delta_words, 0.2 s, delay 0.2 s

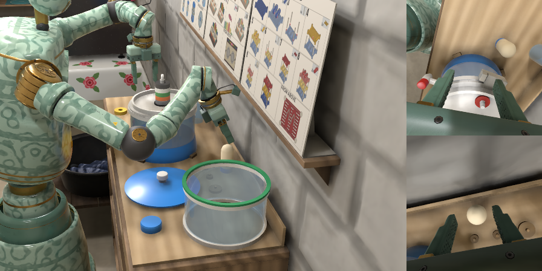R 88 709 1471, 41 90 11, 23 1 -97, 56. L -193 630 1747, 2 100 -5, 93 0 38, 62. Base. Camera 848, 1 44 90, 100 -2 0

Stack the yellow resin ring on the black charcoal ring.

R right 0 L left 48 down 63 away 73 tipaway 10 ccw 12 tipleft 5 open 3 B500500500
